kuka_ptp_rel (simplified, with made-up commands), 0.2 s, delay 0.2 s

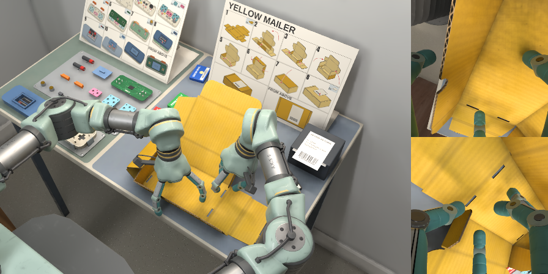R joints 86 26 -83 72 -114 110 83, 558 -116 67, -17 24 -96, -28 92 28, 44, tips 0 -30 147, 26 15 147, -26 15 147. L joints 77 14 -77 91 -130 112 93, 470 -19 30, -12 -18 -98, 57 79 -21, 119, tips 0 67 146, 59 -34 147, -59 -34 146. Torso joints 293. Base. Camera 24 -425 1015, 52 36 -78, 57 -82 0

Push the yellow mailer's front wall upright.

R: GRIP(44.0)
L: GRIP(121.1)
L: SET_thumb({thumb_x 0.0, thumb_y 1.4, thumb_z 0.8})
